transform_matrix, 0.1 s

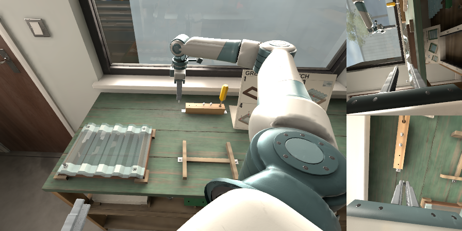R 560 -553 134, 0 0 -100, -68 74 0, 11. L 440 29 68, 67 -74 1, 0 0 -100, 40. Base. Head -45 44. Camera 111 -60 643, 51 -51 -70, -71 -71 0
right matrix: -0.737 -0.676 -0.001 0.560 -0.676 0.737 0.000 -0.553 0.001 0.001 -1.000 0.134; gripper: 0.011
left matrix: -0.738 0.003 0.675 0.440 -0.675 -0.004 -0.738 0.029 0.001 -1.000 0.005 0.068; gripper: 0.040
base: 0.000 0.000 0.000
head: -0.786 0.768

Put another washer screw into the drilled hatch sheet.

right matrix: -0.737 -0.676 -0.006 0.592 -0.676 0.737 0.007 -0.493 0.000 0.009 -1.000 0.137; gripper: 0.000
left matrix: -0.738 0.004 0.675 0.440 -0.675 -0.005 -0.738 0.028 0.000 -1.000 0.006 0.068
